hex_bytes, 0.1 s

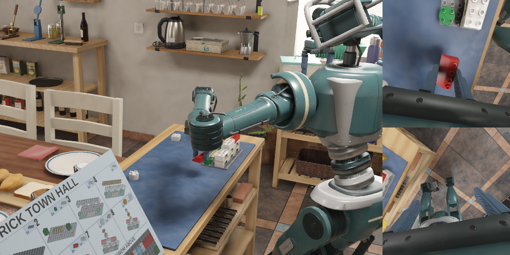R 493 405 1759, 0 100 0, 89 0 46, 110. L 47 634 1451, -1 100 0, 87 0 -49, 31. Base. Camera 722, 1 35 94, 100 -2 0

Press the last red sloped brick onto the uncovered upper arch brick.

80080080080080080000093B85A8048038077BAFFC800800800
